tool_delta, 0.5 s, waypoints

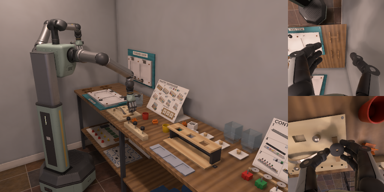R -116 733 1790, 2 100 -2, 50 -3 -86, 36, tips 0 -25 144, 23 18 145, 0 29 147, -23 18 145. L -733 347 2546, 0 100 -1, -45 1 90, 76, tips 0 48 145, 23 -46 147, 0 -46 146, -23 -46 147. Base. Camera 1619, 0 32 95, 100 0 0

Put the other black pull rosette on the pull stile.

R499494491500500500487t500498500i500504501m500493499r500505502 L499500500500500500501t500500500i500500500m500500500r500500500 B500500500
